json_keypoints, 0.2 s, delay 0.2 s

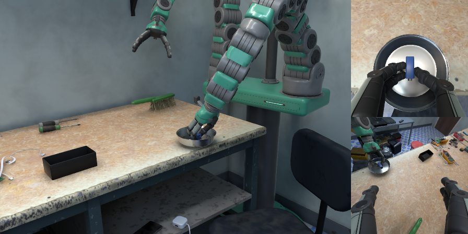R 527 -225 316, 61 39 -69, 70 -67 24, 126, tips 0 -75 146, 12 74 147, -12 74 147. L 589 82 38, -9 -54 -84, -99 15 1, 12, tips 0 16 145, 12 -14 146, -12 -13 147. Camera 1460 868 491, -66 -68 -31, -71 70 -3
{"right": {"points": [453.6, -272.4, 398.9, 475.5, -176.2, 298.9, 577.8, -274.6, 333.4], "thumb": [0.0, -74.9, 145.6], "index": [11.5, 73.6, 146.7], "middle": [-11.5, 73.6, 146.7]}, "left": {"points": [599.9, 146.1, 138.3, 573.4, 84.2, 37.7, 605.4, 79.2, 37.5], "thumb": [0.0, 15.9, 145.4], "index": [11.5, -14.1, 146.3], "middle": [-11.5, -13.1, 146.5]}}

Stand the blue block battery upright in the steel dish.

{"right": {"points": [453.5, -272.6, 398.9, 475.4, -176.4, 299.0, 577.8, -274.8, 333.4]}, "left": {"points": [599.9, 146.5, 158.0, 579.5, 82.8, 57.9, 599.4, 80.6, 57.3], "thumb": [0.0, 2.6, 139.5], "index": [11.5, -4.4, 142.3], "middle": [-11.5, -2.5, 142.5]}}
